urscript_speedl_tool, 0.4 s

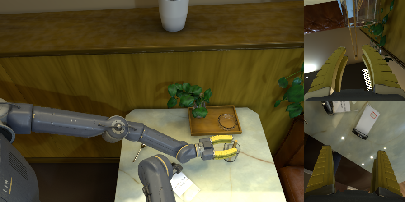R -33 911 312, 0 100 0, 53 0 -85, 110. L 317 1015 588, 99 -4 9, -9 -4 99, 43. Camera 1179, -5 75 66, 100 6 0

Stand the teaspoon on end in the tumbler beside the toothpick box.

speedl(in_tool([0.000, 0.001, 0.000, 0.00, 0.00, 0.00]), a=5) # right
rq_move(0) # right
speedl(in_tool([-0.018, 0.003, -0.103, -0.08, 0.05, -0.06]), a=5) # left
rq_move(158) # left
